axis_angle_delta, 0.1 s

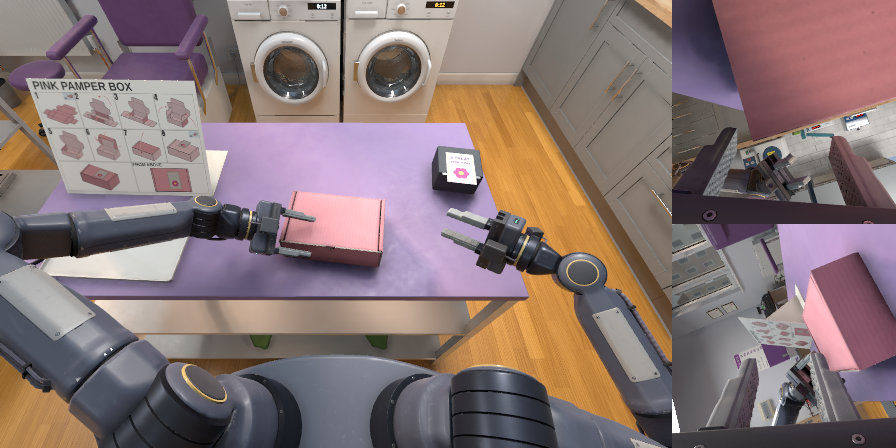R 411 -237 167, 58 79 -17, -32 3 -95, 40. L 430 65 91, 5 -91 -40, 92 -11 37, 71. Base. Head 0 55. Camera 44 0 692, 57 0 -82, 0 -100 0

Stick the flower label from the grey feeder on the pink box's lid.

right position: 3.5 -4.7 -1.2; rotation: -0.26 -0.29 -0.92 10.8; gripper: 3.6
left position: 1.8 0.1 3.3; rotation: 0.92 0.36 0.15 4.8; gripper: 3.1
base: 0.0 0.0 0.0
head: 0.2 -0.1
